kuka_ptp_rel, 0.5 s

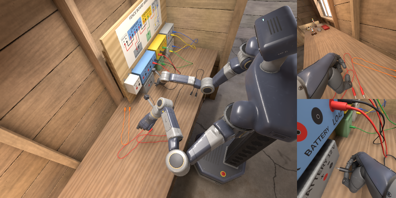R joints -18 42 6 57 -32 -79 118, 665 -145 41, 51 25 -82, 0 -96 -29, 1, tips 16 35 106, 19 56 108, 6 45 63, -10 43 56, -22 41 51. L joints 51 82 -94 103 37 -93 135, 555 280 179, 42 -13 -90, -29 -96 0, 11, tips 17 -29 107, 17 -65 108, 6 -43 74, -10 -41 66, -22 -39 59. Torso joints 637. Base. Camera 204 593 1047, 37 -46 -81, -89 -43 -16

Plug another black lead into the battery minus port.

R: PTP_REL {A1 0.34, A2 1.25, A3 0.05, A4 -2.39, A5 -0.12, A6 1.02, A7 0.55}
R: GRIP(0.0)
R: SET_thumb({thumb_x 0.0, thumb_y -4.1, thumb_z 1.5})
R: SET_index({index_x -0.6, index_y 3.8, index_z 2.7})
L: GRIP(10.0)
